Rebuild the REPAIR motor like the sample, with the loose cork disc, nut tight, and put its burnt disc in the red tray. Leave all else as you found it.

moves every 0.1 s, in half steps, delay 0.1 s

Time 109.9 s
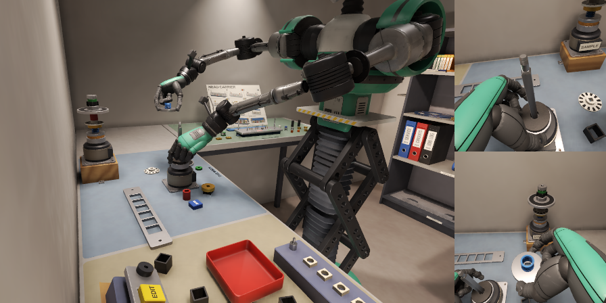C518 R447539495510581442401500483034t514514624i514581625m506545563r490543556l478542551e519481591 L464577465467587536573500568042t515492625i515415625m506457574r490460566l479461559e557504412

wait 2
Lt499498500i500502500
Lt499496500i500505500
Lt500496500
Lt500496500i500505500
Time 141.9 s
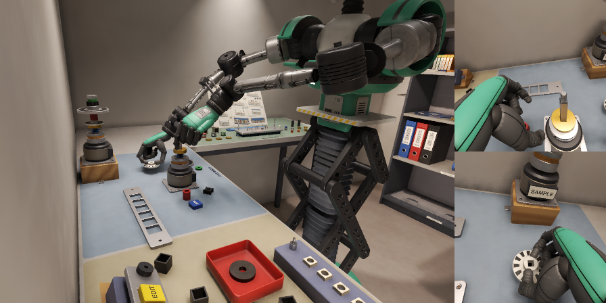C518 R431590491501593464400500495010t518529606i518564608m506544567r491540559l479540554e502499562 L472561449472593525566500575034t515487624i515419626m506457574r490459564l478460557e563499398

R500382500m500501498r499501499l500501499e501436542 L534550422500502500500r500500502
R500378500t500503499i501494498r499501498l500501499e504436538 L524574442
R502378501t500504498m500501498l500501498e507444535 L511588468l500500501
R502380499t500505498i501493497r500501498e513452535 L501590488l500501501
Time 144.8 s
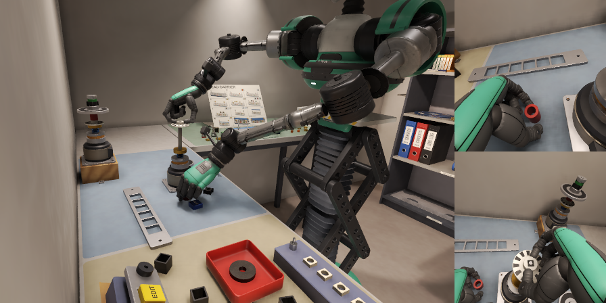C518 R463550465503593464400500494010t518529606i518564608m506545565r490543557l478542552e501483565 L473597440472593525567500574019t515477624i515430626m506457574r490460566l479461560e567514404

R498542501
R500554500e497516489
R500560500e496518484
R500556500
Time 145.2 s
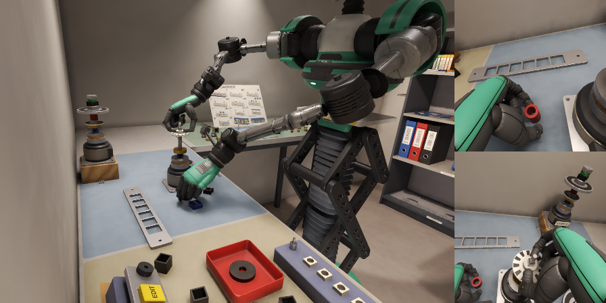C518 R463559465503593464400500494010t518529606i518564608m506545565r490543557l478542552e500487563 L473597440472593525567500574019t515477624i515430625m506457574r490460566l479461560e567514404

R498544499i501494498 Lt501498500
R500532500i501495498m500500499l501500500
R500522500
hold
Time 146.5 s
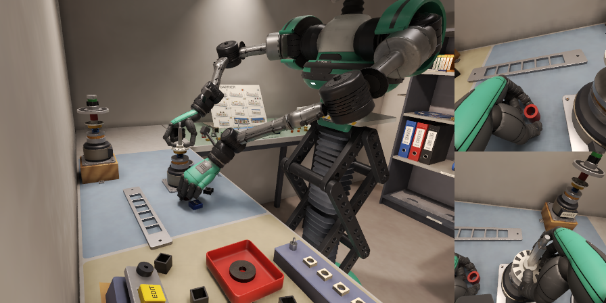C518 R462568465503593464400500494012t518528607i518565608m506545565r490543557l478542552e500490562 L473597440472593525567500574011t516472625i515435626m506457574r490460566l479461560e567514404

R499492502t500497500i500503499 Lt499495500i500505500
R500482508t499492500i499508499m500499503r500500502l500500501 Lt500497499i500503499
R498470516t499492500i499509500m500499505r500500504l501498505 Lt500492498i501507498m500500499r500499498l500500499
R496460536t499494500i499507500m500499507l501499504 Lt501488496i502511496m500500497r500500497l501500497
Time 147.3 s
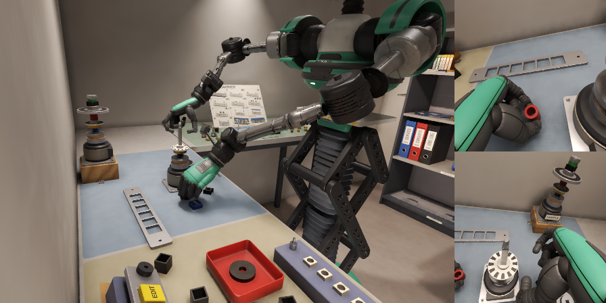C518 R461559479502593464400500494026t517518607i516576608m506543573r490541564l479539557e505485573 L473596440472593525567500574009t515471625i516437626m506456570r490460562l479461556e567514404

R488508606r500500501l500500502 L500432500m500500497r500499498
R489508607 L499408502
R490510605 L500390500i500505498l500499499
R489524601502502501500 L500380500t501493498i501507498m500499499r499499499
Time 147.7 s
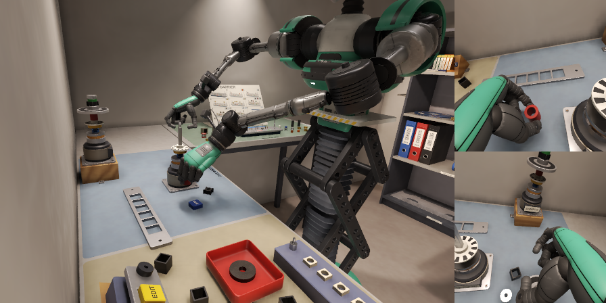C518 R458560501502593464400500494026t517518607i516576608m506544574r490541566l479539559e516483588 L473581440472593525567500575009t515471625i516437626m506456567r490459560l479460554e567508398

R489540592 L499378502t501492498i501508498m500499498r499499498l500499498
R492566568 L499380504t501490497m500500497
R495588542 L496382507t501490497i501510497m500500497r500499498l500499498
R496596514 L493390527t501489497i501511497r500499498
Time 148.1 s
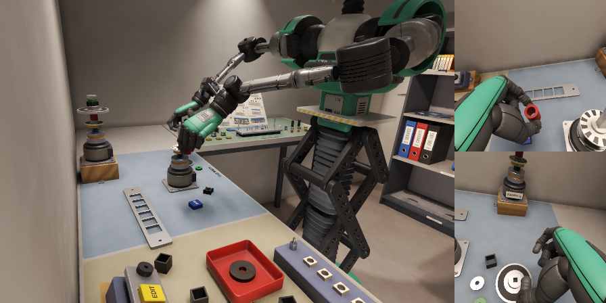C518 R456573518502594465400500494026t517518607i516576608m506544574r490541566l479539560e523483594 L473554440472593525567500575008t515470624i516437626m506456564r490458558l478459552e567494391

R500590500 L488404551i501512496m500499499
R502568494502502501500e471522471 L483436578m500499499
R501546496e477514477 L479466592t501493498i501508498
R499522498 L484490581t501494498i501506498
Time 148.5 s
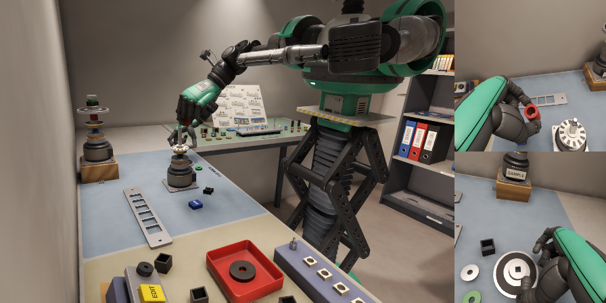C518 R456588518502594466400500495026t517518607i516576608m506544574r490541566l479539560e517488589 L470540454472593525567500574009t515470624i515438625m507455563r490457557l478458551e559488399

L489496555t501496499i501504499m500501502r500500501l501501501
L495498526t501495499i501505499m500501503
L498500508t500495499r500501502l501501502
Lm500500502
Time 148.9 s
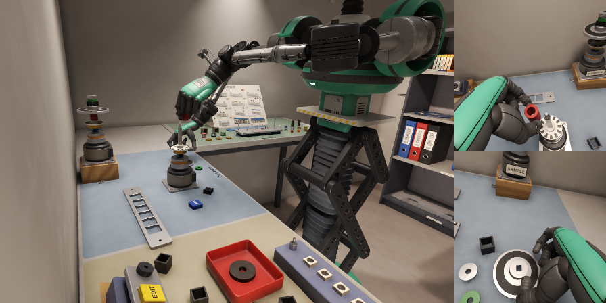C518 R456589518502594466400500495026t517518607i516576608m506544574r490541566l479539560e517488588 L468539461472593525567500575009t516471624i516437626m507456565r490458558l479459553e556489405

hold
hold
R499514496 L491498510
R501528488 L480500519
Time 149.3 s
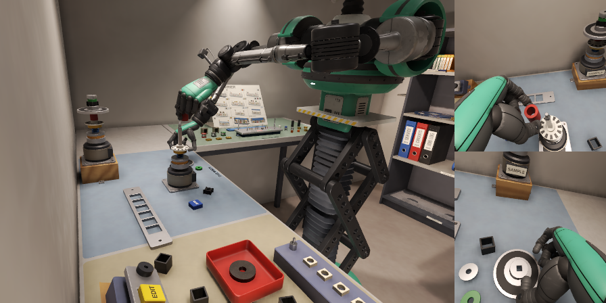C518 R456590517501594466400500495026t517518607i516576608m506544574r490541566l479539560e516489587 L468540462472593525567500574009t515471624i516437626m507456566r490458559l479459553e556489405

R503538482 L477506523
R501540482 L481514516
R499532487 L490520508
R499522496 L497524503
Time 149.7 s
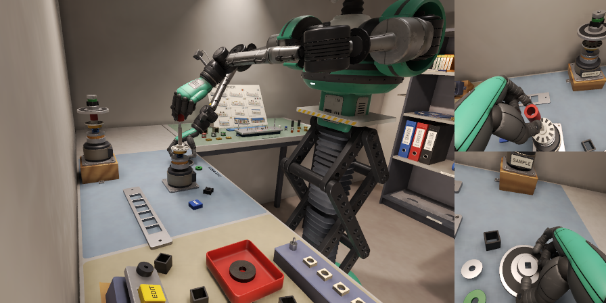C518 R456597514502594466400500495026t517518607i516576608m506544574r490541566l479539560e513494583 L464542465472593525567500574009t515471624i516437626m507456566r490458559l479459553e553490410

R502512501 L502526499
R502510501 L502526501
R501506498 L500526500
L500530500
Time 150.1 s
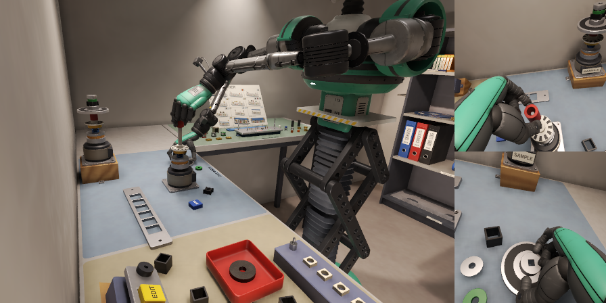C518 R456599514501594466400500495026t517518606i516575607m506544574r490541566l479539560e513495582 L464547465472593525567500574009t515471624i516437626m507456566r490458559l479459553e554492411

Rt499500500 L500544500
L500554500
L500552500
L500542500
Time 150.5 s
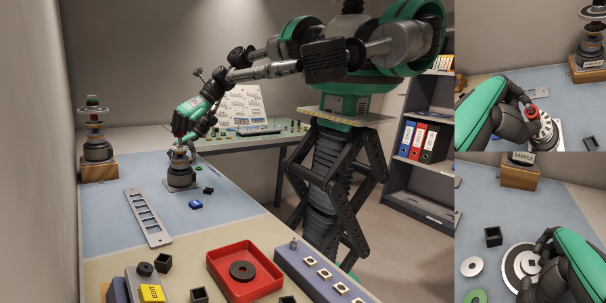C518 R456599514501594466400500495026t516518606i516575607m506544574r490541566l479539560e513495582 L464557465472593525567500574009t515471624i516437626m507456566r490458559l479459553e554496413

L500528500
L500520500e505516504
L500510500
Ri500500501 L500504500
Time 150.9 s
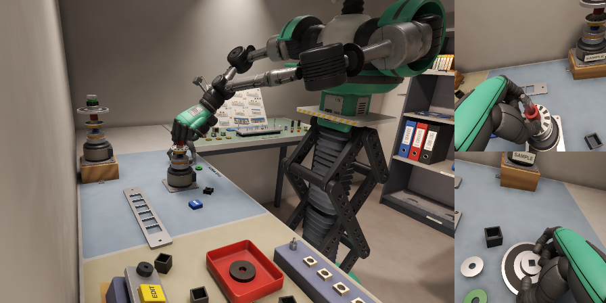C518 R456599514501594466400500495026t516518606i516575607m506544574r490541566l479539560e513495582 L464561465472593525567500574009t515471624i516437626m507456566r490458559l479459553e555499414

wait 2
Rt500503500i500497500 Lt501496499i500504498
Rt501505500i501495500 Lt500499500i500501500
R499500502 L500500500t500501500i500499500
Ri500495500 Lt500501500i500499500
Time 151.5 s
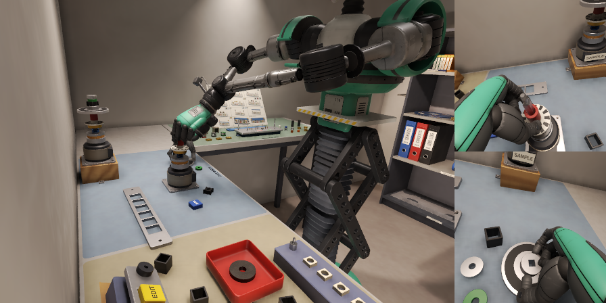C518 R456599514501594466400500495021t517521606i517572608m506544574r490541566l479539560e513495582 L464562465472593525567500574010t516471624i515437626m507456566r490458559l479459553e555499414

Rt499497500i500498500 Lt500502500i500498500
R500500500t499501500i500497499m500500499l500500499 Lt500503500i500497500
Rt500506498i501493497m500500497r500500497l500500497 Lt500505500i500494500m500500501r500500501l500500501
Rt501510497i502491496l501500497 L500498500t500504500m500501503r500500502
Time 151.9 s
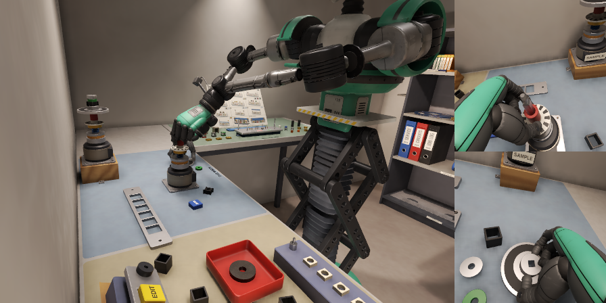C518 R456599514502594466400500495020t516521606i517569607m506544574r490541566l479539559e513495582 L464562465472593525567500574014t515474624i516434626m507456566r490458559l479459553e555499414

Rm500500497r500500497 Lm500501504l500501502
Rt501511497i502489496m500500497r500500497l501501498 Lm500500506r500500502
Rt500507499i501492498m500500497l501500498 Lm500500505r500500502l500500502
Rt500504499i500494499m500500497r500500497l500500498 Lm500500502r500500502l500500502
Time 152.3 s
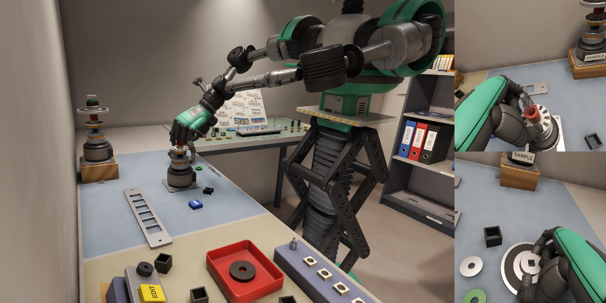C518 R456600514502594466400500495019t517523606i517569607m506544569r490540561l479540555e513495582 L464561465472593525567500574019t515477624i516429625m507456573r490459562l478460556e555499414

Rm500500497r500500497l500500498 Lm500500502r500500502
Rm500500497l500500498 Lr500500502l500500502
Rm500500497r500501497l500501498 L500496500r500500502
L505482495
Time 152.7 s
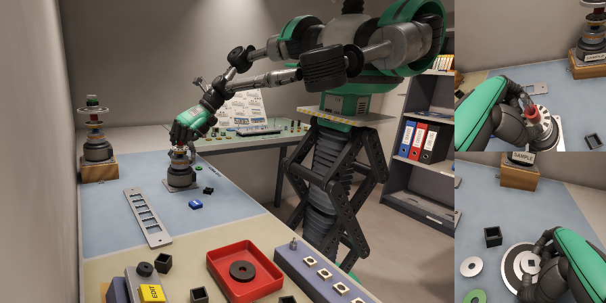C518 R456599514501594466400500495019t517523607i517569608m506544565r491541558l479540553e513495582 L464561465472593525567500574019t515477624i516429625m507457574r490459564l478460558e555499414

R500498500m500501498l500501499 L516466488r500501501l501500501
R500490500r499501499l500501499 L538456475500496500500r500501501
R500480500 L561460465500490500500
R501460498 L585480455499482498500l500501501
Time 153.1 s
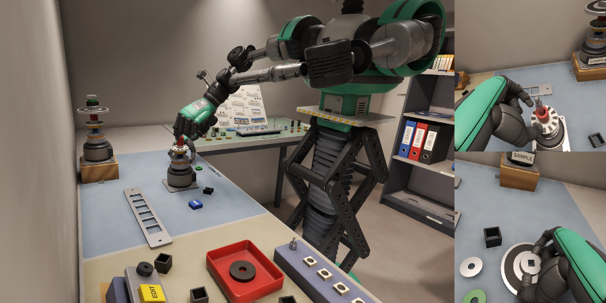C518 R456598514502594466400500495019t517523607i517569608m506545563r490542557l478541551e513494583 L471554461471593524564500576019t515477624i516429625m507457574r490459565l479460559e557496405

R501442498m500500499r500501499l500501499 L598504452499478498500r500500501
R500418500t500505498 L600530453499476498500
R502402501t500506498i502492497 L590554458499476498500
R500392500t500507497i502491496 L563584474499476496500e516532494
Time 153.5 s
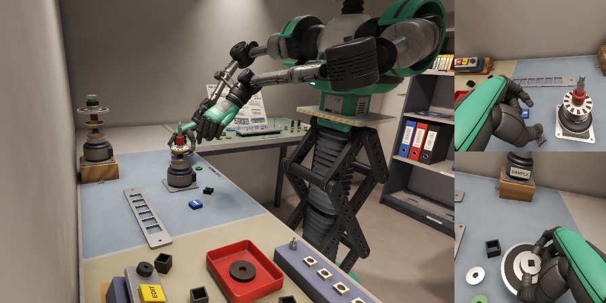C518 R456583514501594466400500495019t517523607i517569608m506545562r490543556l478542551e517487589 L489558452469593519552500586019t515477624i516429625m507456574r490460566l478461560e565498395

R500390500t500508497i502490496 L535604487499478496500e499532520
R500390500t500509497 L511610497499482498500e490540537
R500390500t500510496i501488495 L498602499498484499500
R500390492 L498582501499488498500
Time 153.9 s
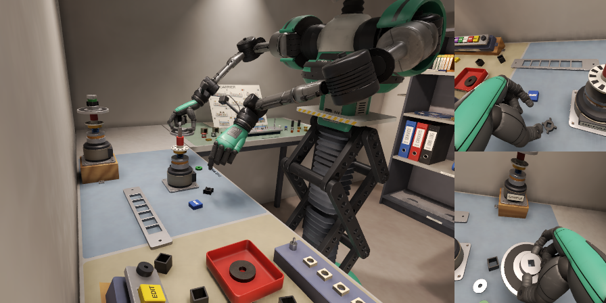C518 R456561514501594466400500496019t517523607i517569608m506545562r490543556l478542551e525481596 L493580450468594514539500592019t515477624i516429625m507456574r490460566l478461560e564506401

R501392480500498500500i502488495 L498552501
R507410452 L500526500500498500500
R512432427
R514460402
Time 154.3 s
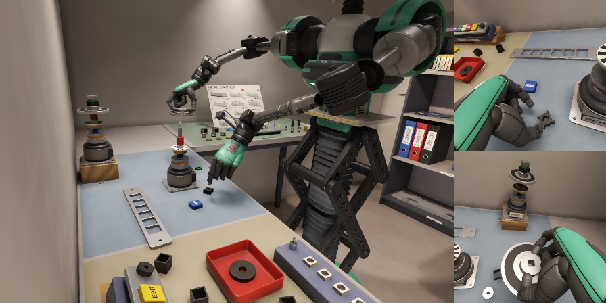C518 R458543506501594466400500495019t517523607i517569608m506545562r490543556l478542551e525480596 L493587450468594513537500593019t515477624i516429625m507456574r490460566l478461560e564509404

R514484396e430490444
R515498398e431494434
R513498408500498500500e439494434
R513502429
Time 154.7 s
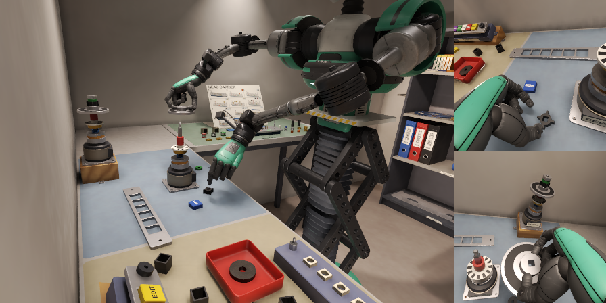C518 R461541486502594466400500494019t517523607i517569608m506545562r490543556l478542551e511479583 L493587450468594513537500593019t515477624i516429625m507456574r490460566l478461560e564509404

R509498453
R506498479
R502498492
hold
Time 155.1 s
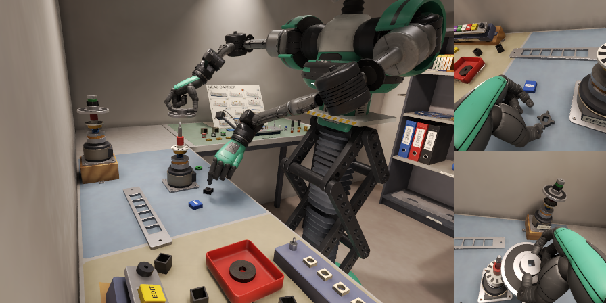C518 R462541479502594466400500494019t517523607i517569608m506545562r490543556l478542551e508479578 L493587450468594513537500593019t515477624i516429625m507456574r490460566l478461560e564509404

hold
R502498486 L495516503
R502498469500502500500 L488534507
R503498451 L485544508
R501500442500504500500 L485542508
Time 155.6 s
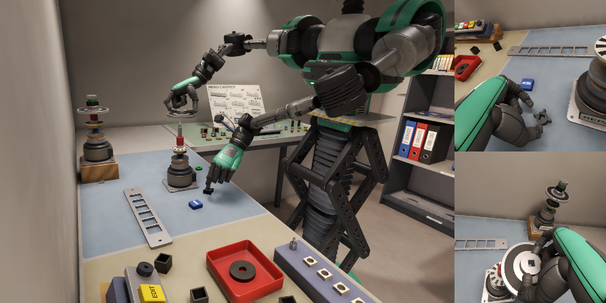C518 R462541474502594466400500495019t517523607i517569608m506545562r490543556l478542551e505479574 L491592451468594513537500593019t515477624i516429625m507456574r490460566l478461560e563512408

R503504445 L490534506
R503508457 L495524505
R502514478 L498510501
R500520492e494500486
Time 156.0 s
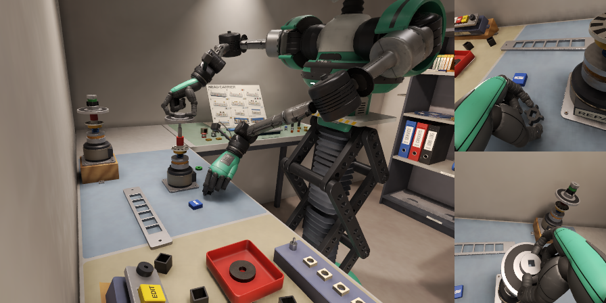C518 R462543465502594466400500496019t517523607i517569608m506545562r490543556l478542551e501480565 L489597452468594513537500593018t515476624i516429625m507456574r490460566l478461560e563514411

R500526500500502500500
R499526502
R500526500
R500526500 Li499500500
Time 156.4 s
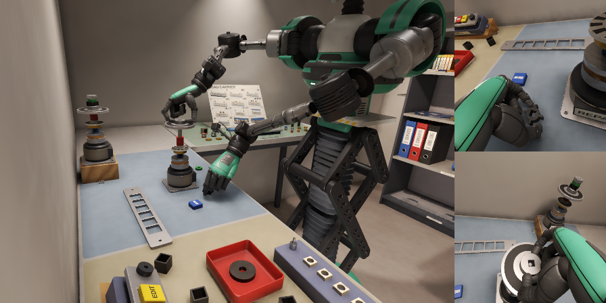C518 R462549465501594466400500497019t517523607i517569608m506545562r490543556l478542551e500481564 L489597452468594513537500593018t515476624i516429625m507456574r490460566l478461560e563514411

R500530500
R500532500 Lt500501501
R500530500
R500520500
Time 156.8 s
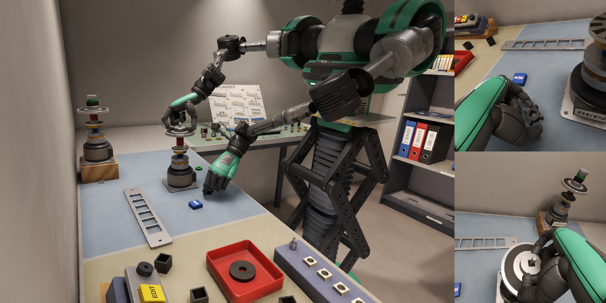C518 R462555465501594466400500497019t516523607i517569608m506545562r490543556l478542551e500484563 L489597452468594513537500593018t515476624i515429625m507456574r490460566l478461560e563514411

R499510502t502510496
Lt500502500
R500500500
hold
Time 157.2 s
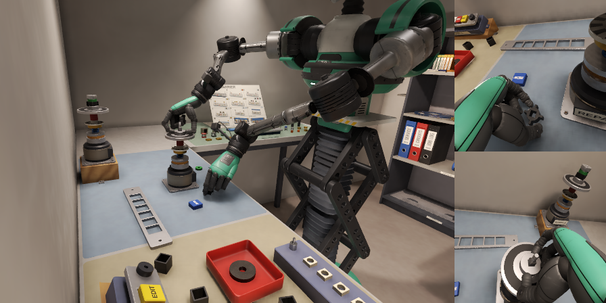C518 R462557465501594466400500497019t518523607i517569608m506545562r490543556l478542551e500485563 L489597452468594513537500593019t515476625i515429625m507456574r490460566l478461560e563514411

hold
R500500500t500505499i501494498 L500502500t500496500i500506500
Rt500499500i500499500 L500500500
R500498500i500501500 Lt500495500i500506500
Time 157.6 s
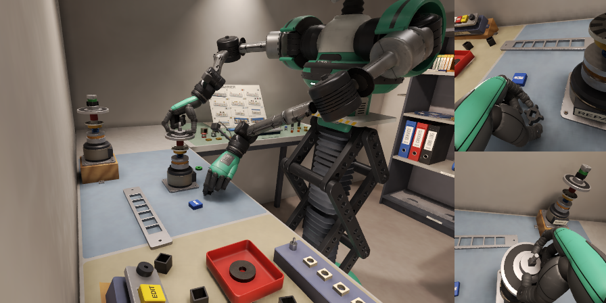C518 R462557465501594466400500497019t517523607i517569608m506545562r490543556l478542551e500485563 L489597452468594513537500593015t515475624i515433626m507456574r490460566l478461560e563514411

Rt500498500i500502500 Lt500495500i501506500
R500496500t500498500i500502500 Lt500495500i501506500
R499492502t500497500i500503500 Lt500495500i501504500
R498480506t499496499i499505499m500499504r500500503l500498503 Lt500494498i500505498m500500499r500500499l501500499
